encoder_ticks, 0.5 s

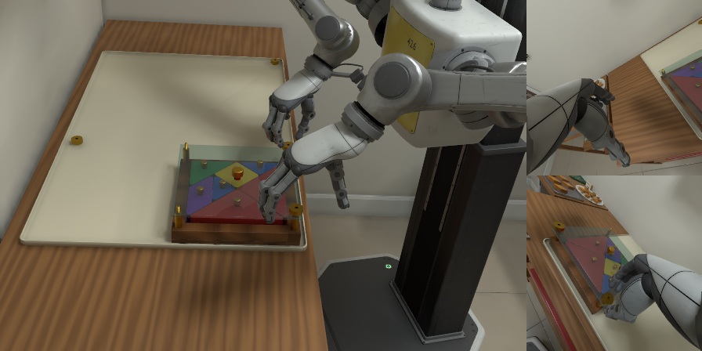R joints 117 30 -92 133 -113 76 -60, 378 37 109, 0 0 -100, 97 25 0, 34, tips 14 25 134, 25 76 135, 7 76 135, -11 43 71. L joints 50 121 -44 141 84 -50 53, 472 423 234, 0 0 -100, -100 0 0, 104, tips 9 10 133, 25 -112 135, 6 -113 135, -11 -113 131. Torso joints 626. Base. Camera 750 1144 810, -23 -79 -57, -97 24 6
3380,2389,1002,3561,759,2908,1365,34,14,25,134,25,76,135,7,76,135,-11,43,71,2614,3424,1552,3652,3009,1482,2650,104,9,10,133,25,-112,135,6,-113,135,-11,-113,131,626,0,0,2048

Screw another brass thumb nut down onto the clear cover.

3409,2549,834,3522,782,2346,662,34,14,27,134,25,76,135,7,76,135,-11,43,71,2614,3426,1551,3650,3011,1485,2647,104,9,10,133,25,-112,135,6,-113,135,-11,-113,131,625,0,0,2048
